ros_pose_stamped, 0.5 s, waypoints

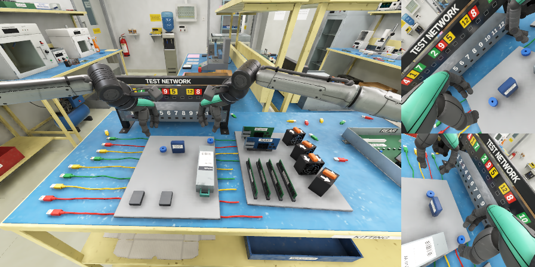R 593 -30 130, -1 0 -100, 77 64 -1, 34, tips 14 22 124, 24 71 125, 7 72 125, -10 40 66, -21 39 59. L 580 174 127, 0 0 -100, -99 15 0, 34, tips 16 -22 124, 23 -71 125, 6 -71 125, -10 -40 66, -21 -39 59. Base. Camera 158 -1 434, 79 0 -61, 0 -100 0
right_pose: {position: {x: 0.5927, y: -0.0296, z: 0.1298}, orientation: {x: -0.425, y: -0.905, z: 0.002, w: 0.007}}
right_gripper: {position: 0.0339}
right_thumb: {thumb_x: 0.0144, thumb_y: 0.0225, thumb_z: 0.1239}
right_index: {index_x: 0.0238, index_y: 0.0708, index_z: 0.1249}
right_middle: {middle_x: 0.0068, middle_y: 0.0719, middle_z: 0.1251}
right_ring: {ring_x: -0.0095, ring_y: 0.0401, ring_z: 0.0656}
right_little: {little_x: -0.0214, little_y: 0.0385, little_z: 0.0592}
left_pose: {position: {x: 0.5803, y: 0.1739, z: 0.1274}, orientation: {x: -0.650, y: 0.760, z: 0.000, w: 0.001}}
left_gripper: {position: 0.0341}
left_thumb: {thumb_x: 0.0155, thumb_y: -0.0220, thumb_z: 0.1243}
left_index: {index_x: 0.0233, index_y: -0.0713, index_z: 0.1252}
left_middle: {middle_x: 0.0064, middle_y: -0.0710, middle_z: 0.1247}
left_ring: {ring_x: -0.0097, ring_y: -0.0400, ring_z: 0.0662}
left_little: {little_x: -0.0210, little_y: -0.0392, little_z: 0.0593}
base: {forward: 0.0000, left: 0.0000, turn_left: 0.000}

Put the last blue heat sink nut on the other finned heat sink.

right_pose: {position: {x: 0.6373, y: -0.0549, z: 0.0691}, orientation: {x: -0.428, y: -0.904, z: 0.002, w: 0.007}}
right_gripper: {position: 0.0377}
right_thumb: {thumb_x: 0.0154, thumb_y: 0.0205, thumb_z: 0.1239}
right_index: {index_x: 0.0238, index_y: 0.0728, index_z: 0.1249}
right_middle: {middle_x: 0.0058, middle_y: 0.0729, middle_z: 0.1251}
right_ring: {ring_x: -0.0095, ring_y: 0.0401, ring_z: 0.0657}
right_little: {little_x: -0.0213, little_y: 0.0385, little_z: 0.0592}
left_pose: {position: {x: 0.5886, y: 0.1483, z: 0.0634}, orientation: {x: -0.647, y: 0.763, z: 0.000, w: 0.000}}
left_gripper: {position: 0.0379}
left_thumb: {thumb_x: 0.0145, thumb_y: -0.0205, thumb_z: 0.1243}
left_index: {index_x: 0.0233, index_y: -0.0728, index_z: 0.1252}
left_middle: {middle_x: 0.0064, middle_y: -0.0725, middle_z: 0.1248}
left_little: {little_x: -0.0216, little_y: -0.0391, little_z: 0.0594}
base: {forward: 0.0000, left: 0.0003, turn_left: 0.000}
